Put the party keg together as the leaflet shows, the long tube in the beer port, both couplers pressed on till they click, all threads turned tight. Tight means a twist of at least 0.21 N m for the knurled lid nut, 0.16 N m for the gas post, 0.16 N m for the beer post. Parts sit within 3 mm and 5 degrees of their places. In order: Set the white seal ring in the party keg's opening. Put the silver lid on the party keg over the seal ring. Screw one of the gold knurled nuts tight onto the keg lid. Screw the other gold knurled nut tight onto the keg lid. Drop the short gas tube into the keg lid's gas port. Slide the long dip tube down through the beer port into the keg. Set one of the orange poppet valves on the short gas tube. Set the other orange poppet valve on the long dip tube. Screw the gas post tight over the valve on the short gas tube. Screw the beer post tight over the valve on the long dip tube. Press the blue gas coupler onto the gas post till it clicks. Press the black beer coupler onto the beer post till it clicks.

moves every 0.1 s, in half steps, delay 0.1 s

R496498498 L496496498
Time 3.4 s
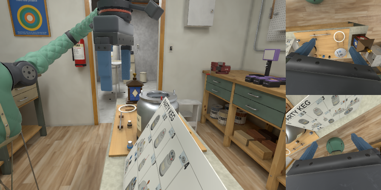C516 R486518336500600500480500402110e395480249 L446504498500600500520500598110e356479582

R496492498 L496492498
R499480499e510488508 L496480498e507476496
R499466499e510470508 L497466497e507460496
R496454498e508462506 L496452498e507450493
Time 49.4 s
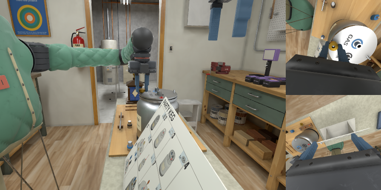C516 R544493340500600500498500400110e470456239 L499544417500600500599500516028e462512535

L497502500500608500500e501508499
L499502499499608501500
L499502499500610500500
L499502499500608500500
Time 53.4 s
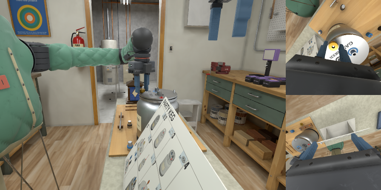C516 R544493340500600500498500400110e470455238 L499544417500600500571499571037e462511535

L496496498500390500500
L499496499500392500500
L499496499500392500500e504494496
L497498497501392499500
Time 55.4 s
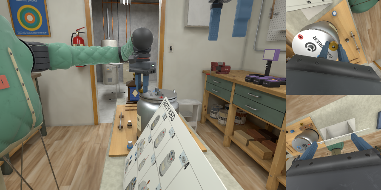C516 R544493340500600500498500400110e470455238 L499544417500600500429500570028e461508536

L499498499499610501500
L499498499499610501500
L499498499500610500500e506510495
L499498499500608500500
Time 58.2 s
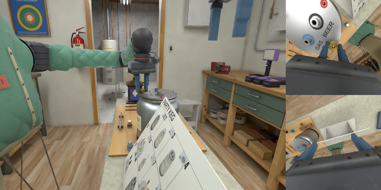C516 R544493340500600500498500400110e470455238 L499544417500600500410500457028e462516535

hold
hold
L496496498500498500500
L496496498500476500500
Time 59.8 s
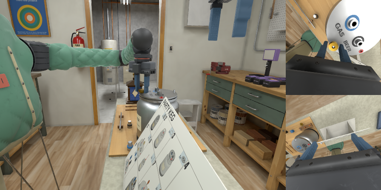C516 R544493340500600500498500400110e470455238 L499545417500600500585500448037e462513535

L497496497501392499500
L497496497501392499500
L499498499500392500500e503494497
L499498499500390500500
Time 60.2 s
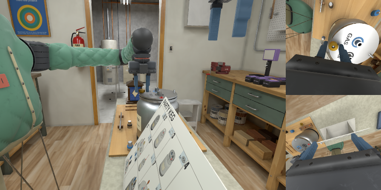C516 R544493340500600500498500400110e470455238 L499545417500600500596500528037e462512535

L497496500500392500500
L496496498500392500500
L497498497501392499500e504498499
L497498497501392499500
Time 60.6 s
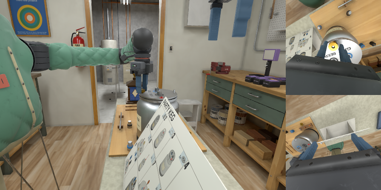C516 R544493340500600500498500400110e470455238 L499544417500600500543500590037e462510536

L499496499500392500500
L499496499500392500500e501496501
L497496500500392500500
L497496497501392499500
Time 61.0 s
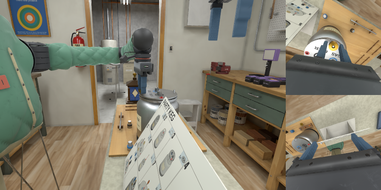C516 R544493340500600500498500400110e470455238 L499545417499600500462500593037e461509536

L497496497501390499500
L497498497499390499500e501498499
L499498499499404499500
L499496499501424499463
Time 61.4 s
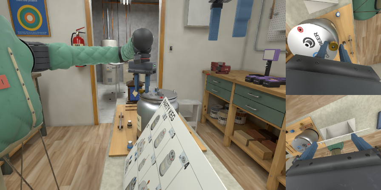C516 R544493340500600500498500400110e470455238 L499545417500600500406500535037e461507536

L497498497500456500500
L497496497500482500500
hold
hold
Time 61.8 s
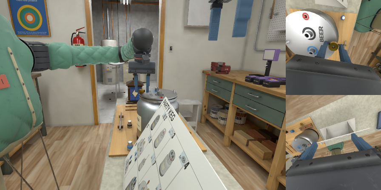C516 R544493340500600500498500400110e470455238 L499544417500600500400500507030e461507536

hold
L499498499500502500500
L499498499500520500500
L499498499500546500500e506504495
L499498499500574500500
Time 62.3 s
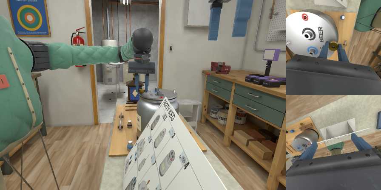C516 R544493340500600500498500400110e470455238 L499544417500600500401500513028e461507536

L499498499500596500500
L499498499500608500500e507508493
L499498499500606500500
L499498499500610500500
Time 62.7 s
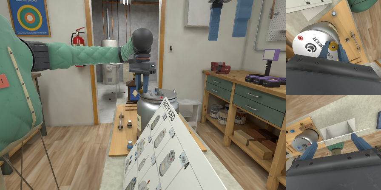C516 R544493340500600500498500400110e470455238 L499544417500600500431500572028e461508536

L499498499500610500500
L499498499500610500500e504506496
L499498499500608500500
L499498499501610501500
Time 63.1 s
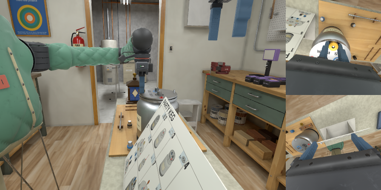C516 R544493340500600500498500400110e470455238 L499545417500600500507500600028e461509536

L499498499501608501500
L499498499499608501500
L499498499499606501500e503508497
L499498499500608500500
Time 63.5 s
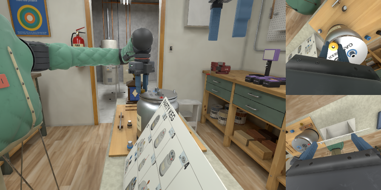C516 R544493340500600500498500400110e470455238 L499545417500600500579500561028e462511535

L499498499500608500500
L499498499500610500500
L499498499500608500500e504506496
L499498499500610500500
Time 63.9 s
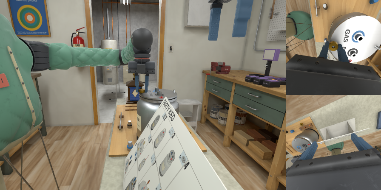C516 R544493340500600500498500400110e470455238 L499545417500600500599500483028e462513535

L499498499500610500500
L499498499500612500500
L499498499500608500500e504510496
L499498499501610501500
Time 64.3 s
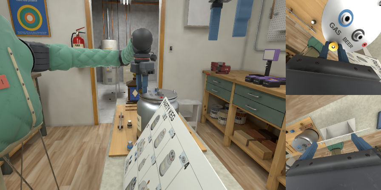C516 R544493340500600500498500400110e470455238 L499545417501600500553500415028e462514535

L499498499501610501500
L499498499500608500500e503508497
L499498499500608500500
L499498499500610500500
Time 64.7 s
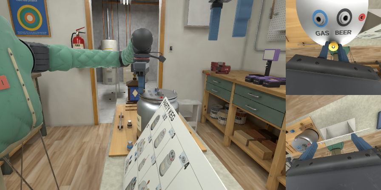C516 R544493340500600500498500400110e470455239 L499545417500600500473500404028e462515535

L499498499499598501500
L499498499500580500500e503504497
L499498499500552500500
L499498499500522500500
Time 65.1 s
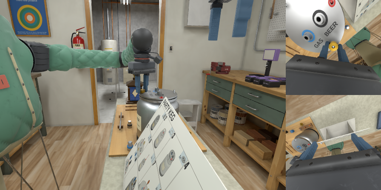C516 R544493340500600500498500400110e470455238 L499545417500600500415500448028e462516535

hold
hold
L499498499500500500510
L499498499500500500509
hold
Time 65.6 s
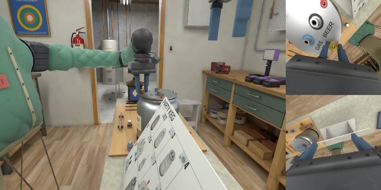C516 R544493340500600500498500400110e470455238 L499545417500600500410500457028e462516535

hold
L496496498500494500500
L496496498500472500500
L497496497500446500500
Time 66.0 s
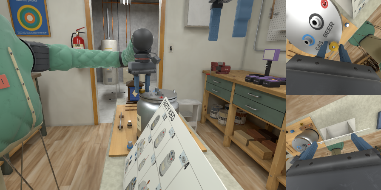C516 R544493340500600500498500400110e470455238 L499545417500600500411500455037e462516535

L497498497500420500500
L499498499500400500500
L499496499501394499500e503494500
L497496500501392499500
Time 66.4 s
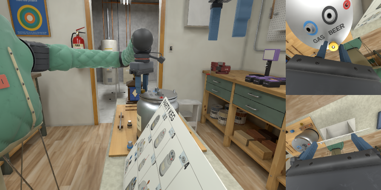C516 R544493340500600500498500400110e470455238 L499545417500600499450499414037e462516535

L496496498500392500500
L497498497500390500500
L499498499500390500500e503494497
L499498499500390500500
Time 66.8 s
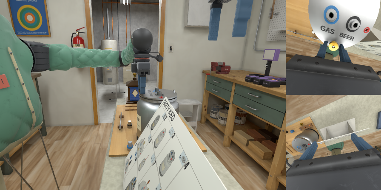C516 R544493340500600500498500400110e470455238 L499545417500600500530500405037e462515535

L499496499501392499500
L497496497501390499500
L497496497500392500500e504494496
L497498500500390500500
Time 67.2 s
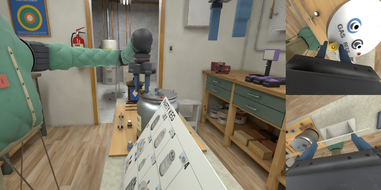C516 R544493340500600500498500400110e470455238 L499545417501600500591499459037e462513535

L497496500500392500500
L497496497500392500500
L497496497500392500500e504494496
L499498499500390500500
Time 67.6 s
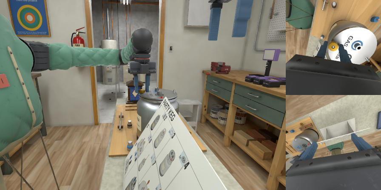C516 R544493340500600500498500400110e470455238 L499545417500600500592500540037e462512535

L499496499500390500500
L497498497500392500500
L497498497501392499500e504496499
L497498500501392499500
